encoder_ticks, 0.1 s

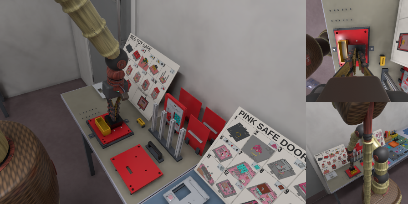R joints -5 7 45 97 7 34 -91, 491 58 877, -6 6 -100, 100 0 -6, 5. Torso joints 234. Base. Camera 207 -564 1514, 48 60 -63, 81 -58 7
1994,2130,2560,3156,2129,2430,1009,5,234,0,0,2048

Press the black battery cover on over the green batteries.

1994,2131,2563,3156,2130,2425,1008,0,234,0,0,2048
